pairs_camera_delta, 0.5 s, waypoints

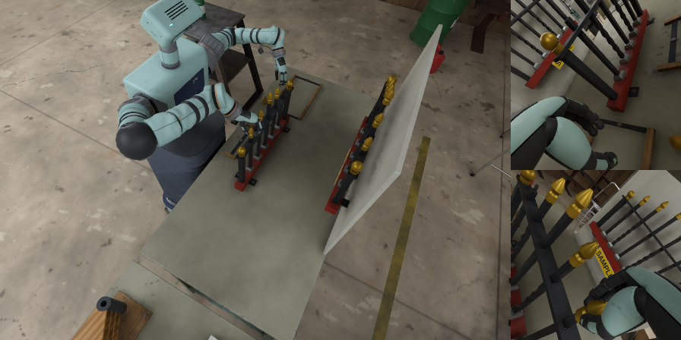R -16 -138 968, 5 57 82, 100 -4 -3, 8, tips 13 28 104, 20 49 105, 4 50 105. L 120 -446 1336, -4 54 84, -45 -76 47, 32, tips 13 -17 104, 20 -62 105, 5 -62 105. Base. Camera 1015, 4 -54 -84

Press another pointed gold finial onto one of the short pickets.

R: position x=-1 y=+7 z=+12 grip=-8 thumb thumb_x=+1 thumb_y=+14 thumb_z=-5 index index_x=-2 index_y=-8 index_z=-3 middle middle_x=+0 middle_y=-9 middle_z=-5 | L: position x=+0 y=+0 z=+0 grip=+1 thumb thumb_x=+0 thumb_y=+0 thumb_z=+0 | base forward=+0 left=+0 turn_left=+0.0
